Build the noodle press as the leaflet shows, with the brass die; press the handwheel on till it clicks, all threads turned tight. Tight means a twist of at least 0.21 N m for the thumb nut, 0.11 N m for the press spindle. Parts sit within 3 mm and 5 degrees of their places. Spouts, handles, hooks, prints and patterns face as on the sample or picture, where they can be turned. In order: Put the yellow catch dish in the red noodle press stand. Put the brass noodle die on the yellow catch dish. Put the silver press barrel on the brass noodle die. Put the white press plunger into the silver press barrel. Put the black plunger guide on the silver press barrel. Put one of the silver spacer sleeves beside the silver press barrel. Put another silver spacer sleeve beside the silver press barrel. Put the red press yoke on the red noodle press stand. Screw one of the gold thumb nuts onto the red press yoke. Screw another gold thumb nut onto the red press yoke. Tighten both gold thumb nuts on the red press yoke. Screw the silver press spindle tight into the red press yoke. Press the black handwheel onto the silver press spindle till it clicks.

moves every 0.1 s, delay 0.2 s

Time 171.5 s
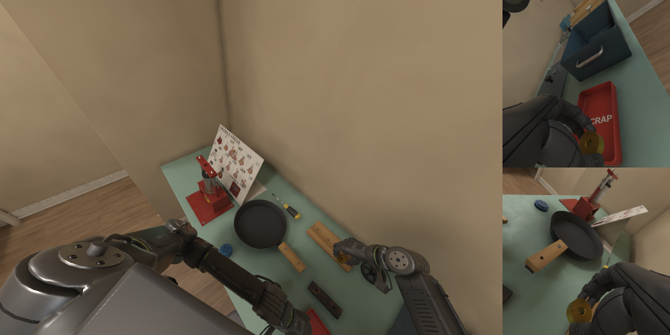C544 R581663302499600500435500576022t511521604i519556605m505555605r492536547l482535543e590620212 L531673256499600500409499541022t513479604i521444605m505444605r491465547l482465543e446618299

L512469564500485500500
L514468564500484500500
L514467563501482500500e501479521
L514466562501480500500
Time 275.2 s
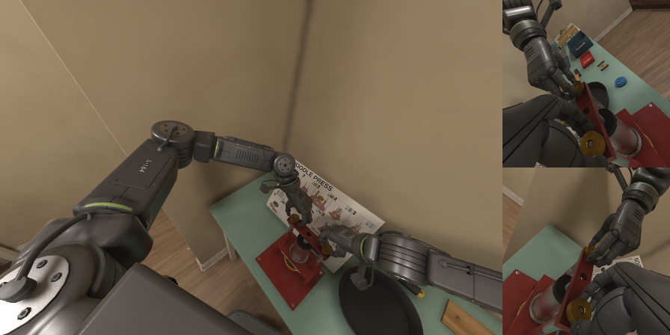C544 R556629297499600500456500590020t511523604i518558605m502553604r491536547l482535543e623561232 L536629322500600499429501571033t515483605i520438606m505437605r492466551l482466546e452562333

Rt499498499i500500499m499503500 Lr500500502
Rt500497500i500502500m499504500 Lr500500502l501500501
Rt503495500i501504500m502505500r500500503l501498502 Ll501500501
Rt504497500i502504500m503502500r500499503l500499502 Lr500500502
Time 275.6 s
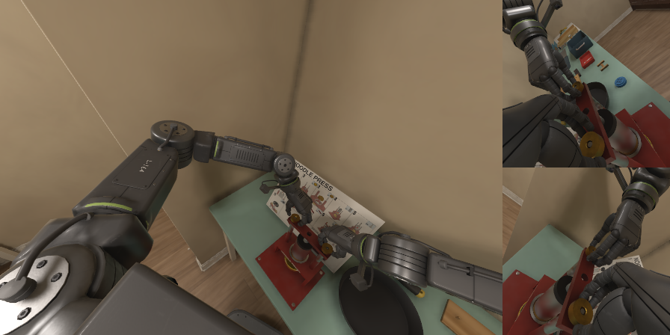C544 R556629297499600500457500590026t507520604i517560605m501559605r491536547l482535543e623562232 L536629322500600499429501571032t513483605i520438606m505438605r492466553l481467548e452562333

Rt504498501i502502500m503499500r500498506l500498504 Lr500500501l500500501
Rt503500501i502499500r500499503l500499503
R499499500500493500500i501498500m501499500r500500503 L499500499500493500500l500501501e500493501
R499500499500484499500t501501500r500500502l501500501e500486505 L499500499501484500500
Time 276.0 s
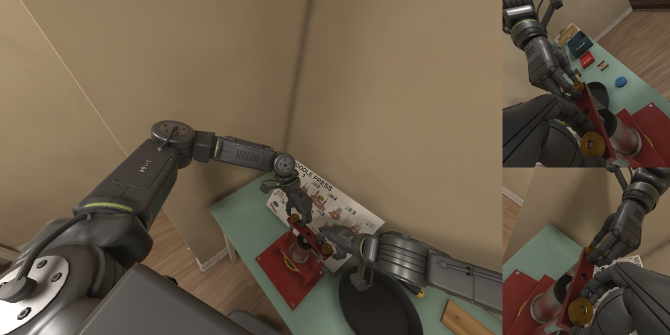C544 R556629297499600500457500590034t511517604i519564605m504562605r492535551l482534545e623562233 L536629322500600499429501571032t513483605i520438606m505438605r492466555l482467549e452562333

R499500499501482500500i500499500l501500501 L499499499501482500500e494488501
R499499500501488500500r500500502l500500501
Rl500500501
Rr500500501l500500501
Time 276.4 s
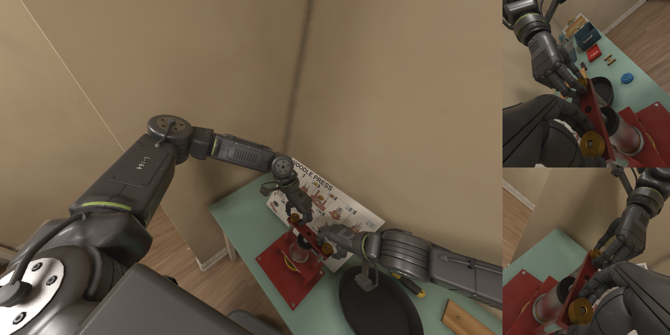C544 R556629297499600500446500584032t512517605i520562605m505561605r492534554l482533548e623558233 L537628322500600500421500561032t513483605i520438606m505438605r492466555l482467550e451558333

Rl500500501
R500499499l500500501
L499500499
hold
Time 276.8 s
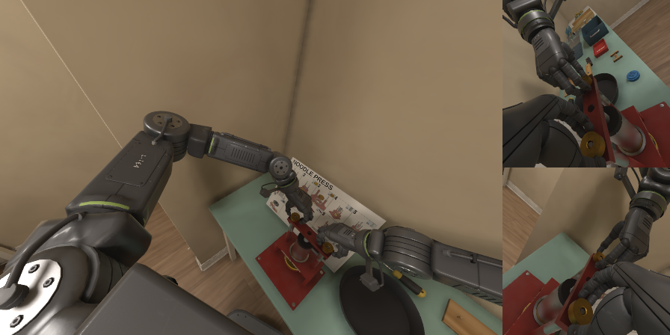C544 R556627297499600500442499582031t512517604i520561605m505561605r492534555l482533549e623557233 L537627322500600500418500557032t513483605i520438606m505438605r492466555l482467550e450556333

Rt500496500i500504500m500504500 Lt499503500i500497500m500496500
Rt500495500i500505500m500505500 Lt499504500i500496500m500495500
Ri500504500 Lm500496500
hold
hold
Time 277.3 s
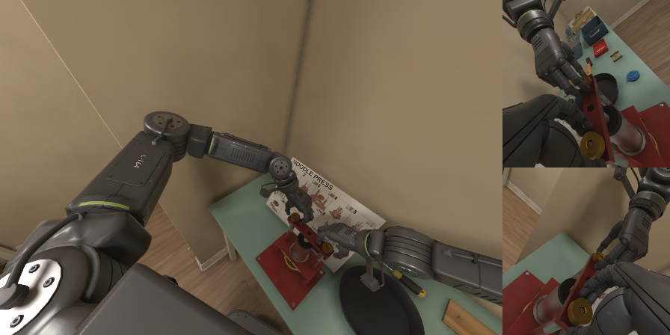C544 R556627297499600500442499582039t512514604i520565605m505565605r492534555l482533550e623557233 L536627322500600500418500557038t513486605i520435606m505435605r492466555l482467550e450557333

Lt500501500
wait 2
R499498499 L499498499
R499492499 L499493499
R500484499501500499500 L499485500500499500500
R502475500505501499500 L501473500502497499500
R507472501511502498500 L504464502505494497500
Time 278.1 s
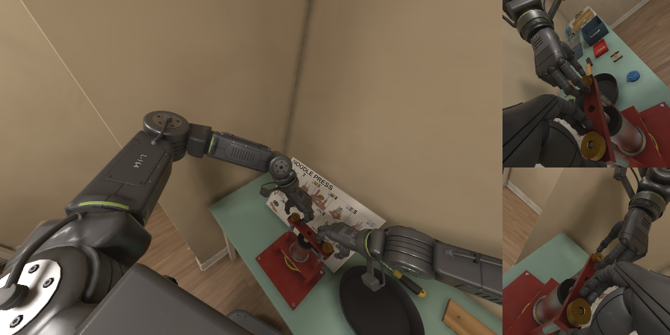C544 R556626297499600500442499582041t512513604i520566605m505566605r492534555l482533550e623556233 L536626322500600500418500557041t512487605i520434606m505434605r492466555l482467550e450556333

R515476504516505497500 L510461507509491494500e497467498
R524485507519507496500 L515464512511488492500e501466497
R531498510521508496500 L519471519512486491500e505470497
R537510512521510495500 L521478525512485490500
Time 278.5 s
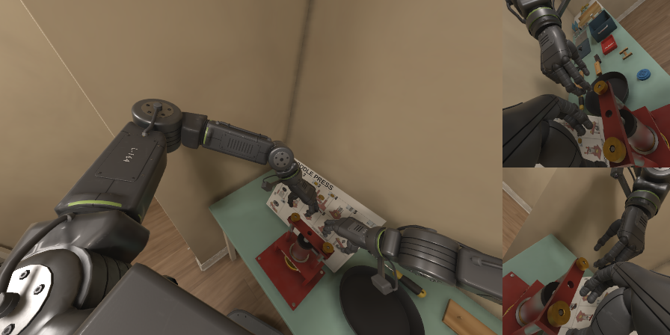C544 R559618299502599512445491583041t512513604i520566605m505566605r492534555l482533550e625555227 L539616324504600506414500551041t512487605i520434606m505434605r492466555l482467550e448549333

R543523510519512495500 L521484530512485488500
R547534505516514495500 L519488534511485487500
R548542497513514496500 L517491537510485486500
R548546490509513496500 L515493539509485485500
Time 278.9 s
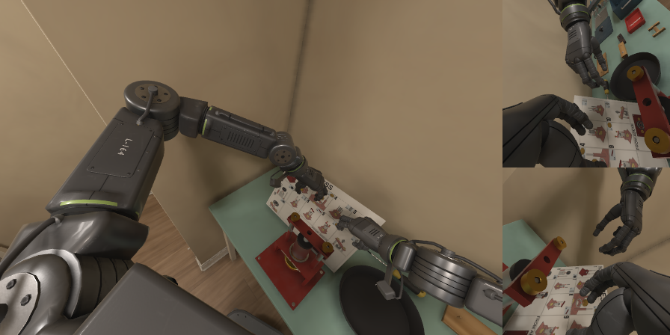C544 R572622304509594533454474585041t512513604i520566605m505566605r492534555l482533550e625561217 L546609333512597521407504536041t512487605i520434606m505434605r492466555l482467550e450541332

R547548484506512496500 L512494541508485485500
R546548479504510496500 L510495543507485484500
R545548476503509496500 L507495545506485485500
R544547474503508497500e495512482 L505496543506486486500
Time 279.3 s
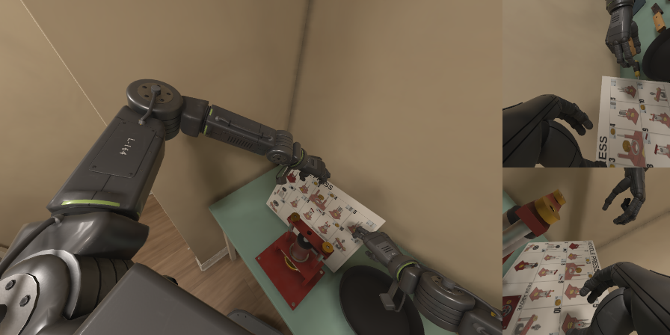C544 R588636301518590540466467588041t512513604i520566605m505566605r492534555l482533550e624569208 L551606346523592533404516521041t512487605i520434606m505434605r492466555l482467550e451540332

R544546472502507497500e495511486 L502496536504489490500
R543544471501506497500e496509490 L500497525503493493500
R542541471501505498500 L499498514502496496500
R537536473501504498500
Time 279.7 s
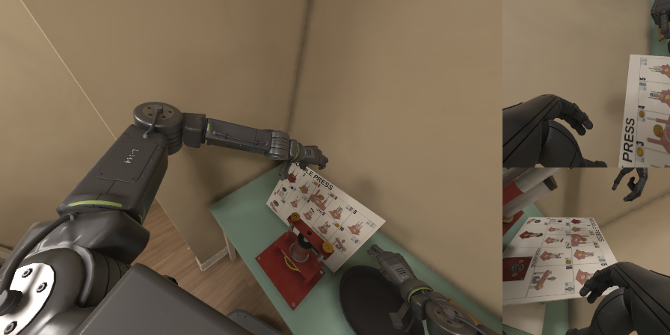C544 R603652293525588541473465590041t512513604i520566605m505566605r492534555l482533550e622574201 L554605359530586541405529509041t512487605i520434606m505434605r492466555l482467550e448551333

R528527479
R518519485500502499500
R509510492 L498500500
hold
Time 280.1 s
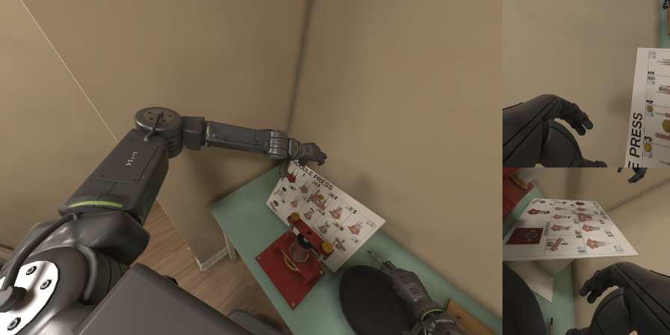C544 R615663285528587541476465590041t512513604i520566605m505566605r492534555l482533550e621576198 L554604362531585543405531507041t512487605i520434606m505434605r492466555l482467550e447554333

hold
hold
hold
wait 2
R499498500
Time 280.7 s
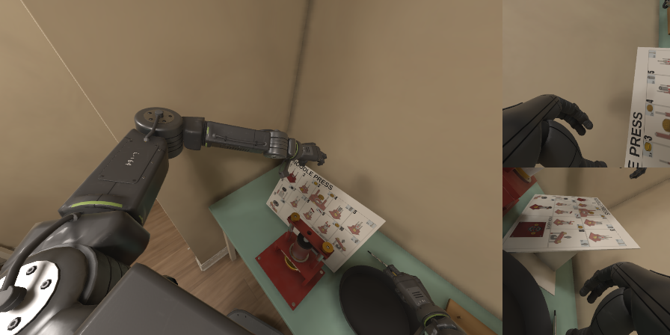C544 R617665284529587541476465591041t512513604i520566605m505566605r492534555l482533550e621577198 L554605362531585543405531507041t512487605i520434606m505434605r492466555l482467550e447554333

hold
hold
R499499500
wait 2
B500498500
B502491500
B504480501
